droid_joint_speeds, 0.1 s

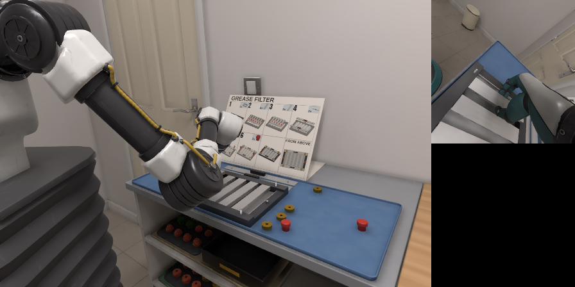R joints 5 34 101 64 -78 -54, 432 -314 894, 7 -1 -100, 51 86 3, 25, tips 14 27 124, 23 67 125, 6 67 125, -10 43 56, -22 42 51. Torso joints 441. Base. Camera -397 -511 1284, 94 17 -30, 16 -98 -7

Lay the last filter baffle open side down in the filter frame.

[0.07, -0.03, -0.18, 0.08, -0.06, -0.05, 0.89, 0.000, 0.000, 0.000, 0.000, 0.000, 0.000, 0.000, 0.000, 0.000, 0.000, 0.000, 0.000, 0.000, 0.000, 0.000, 0.000, 0.000, 0.000, 0.00]
